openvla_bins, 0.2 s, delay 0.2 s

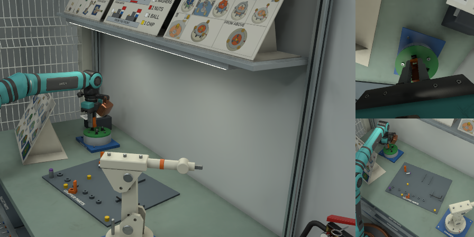R -420 26 1997, -5 94 33, 42 -28 87, 17. Base. Camera 797, 4 -94 -33

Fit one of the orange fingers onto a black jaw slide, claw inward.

128 130 129 128 128 128 1 128 128 128
